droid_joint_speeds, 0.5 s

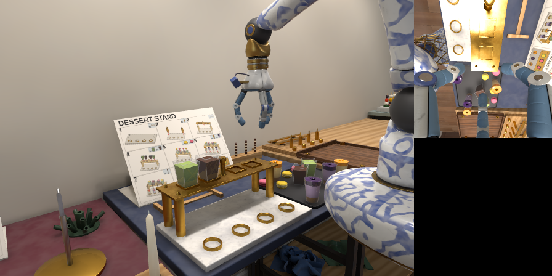R joints -79 15 -66 111 17 63 33, 415 144 260, 0 2 -100, 88 -47 -1, 67, tips 0 -42 147, 36 21 146, -36 21 146. Torso joints 525. Base. Camera -152 753 399, 78 -58 -22, -61 -79 -4

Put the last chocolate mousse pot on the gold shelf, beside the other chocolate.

[0.66, -0.15, 0.15, 0.28, -0.16, -0.24, -1.61, 0.52, 0.000, 0.000, 0.000, 0.000, 0.000, 0.000, 0.000, 0.000, 0.000, 0.000, 0.000, 0.000, 0.000]
